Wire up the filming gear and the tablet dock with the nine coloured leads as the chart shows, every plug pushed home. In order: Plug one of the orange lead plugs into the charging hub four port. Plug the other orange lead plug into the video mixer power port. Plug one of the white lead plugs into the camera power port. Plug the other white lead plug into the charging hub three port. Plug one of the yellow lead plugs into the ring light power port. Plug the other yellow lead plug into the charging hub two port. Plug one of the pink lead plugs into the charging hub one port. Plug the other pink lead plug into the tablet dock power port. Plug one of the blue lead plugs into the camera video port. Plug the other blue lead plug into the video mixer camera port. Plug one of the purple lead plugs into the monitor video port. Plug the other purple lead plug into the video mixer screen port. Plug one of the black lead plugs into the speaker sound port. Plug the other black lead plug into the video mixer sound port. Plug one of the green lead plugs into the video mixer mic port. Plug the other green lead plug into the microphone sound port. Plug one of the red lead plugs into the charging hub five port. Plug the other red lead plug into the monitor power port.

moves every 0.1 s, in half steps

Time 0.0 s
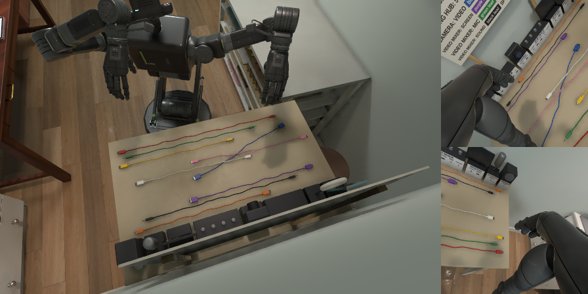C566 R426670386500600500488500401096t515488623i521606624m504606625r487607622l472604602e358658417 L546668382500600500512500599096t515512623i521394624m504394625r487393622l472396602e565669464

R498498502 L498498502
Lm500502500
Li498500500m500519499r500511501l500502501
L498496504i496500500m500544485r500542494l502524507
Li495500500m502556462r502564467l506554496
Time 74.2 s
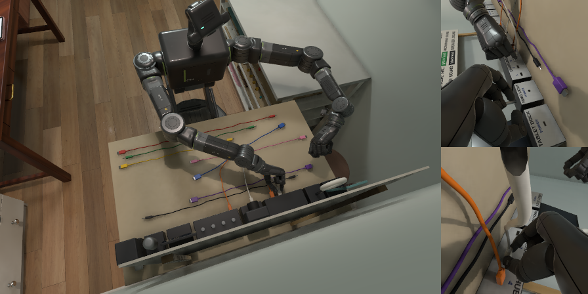C566 R570742310532556424593498537001t518536623i515560626m507545562r490543556l478541551e460709364 L616727340522563425596500528007t518469606i518437607m507457574r490460566l478461560e614702454

R489500482502496500500
R491498482504500502500
R493498482504504502500
R495498482502510502500
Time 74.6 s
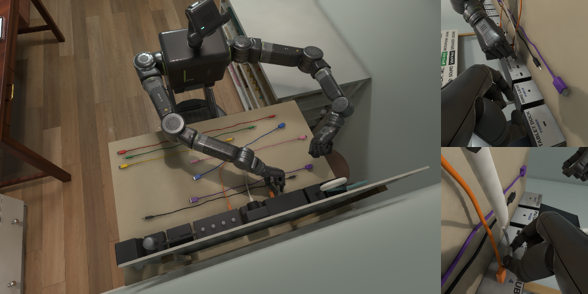C566 R570742308534559426592497540001t518537623i516561626m507545562r490543556l478541551e461710364 L616727340522563425596500528007t518469606i518437607m507457574r490460566l478461560e614702454

R495500482498512500500
R493502482494508500500
R491502480494502500500
R491502480496500500500
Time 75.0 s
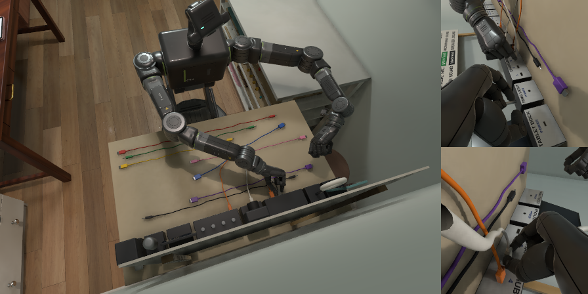C566 R570742308531558424593498537001t519537623i516561626m507545562r490543556l478541551e462709364 L616727339522563425596500528007t518469606i518437607m507457574r490460566l478461560e614702454

hold
hold
hold
hold
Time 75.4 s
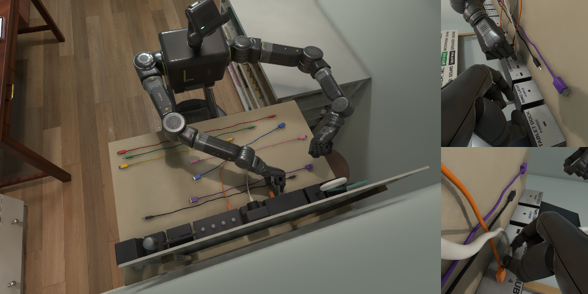C566 R570742308532557425593498538001t519537623i516561626m507545562r490543556l478541551e461709364 L616727339522563425596500528007t518469606i518437607m507457574r490460566l478461560e614702454

hold
hold
hold
hold
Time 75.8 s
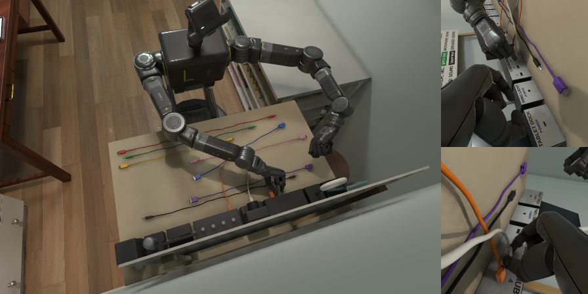C566 R570742308532557425593498538001t519537623i516561626m507545562r490543556l478541551e461709364 L616727339522563425596500528007t518469606i518437607m507457574r490460566l478461560e614702454

hold
hold
hold
hold
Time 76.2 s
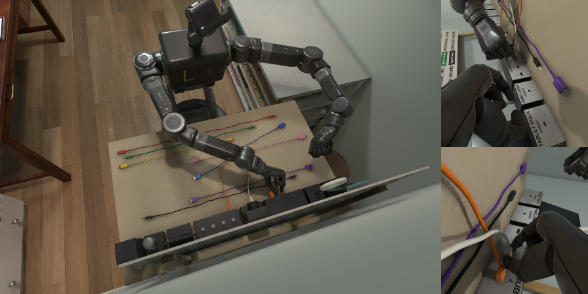C566 R570742308532557425593498538001t519537623i516561626m507545562r490543556l478541551e461709364 L616727339522563425596500528007t518469606i518437607m507457574r490460566l478461560e614702454

hold
hold
hold
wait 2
Lt500502504i499496506
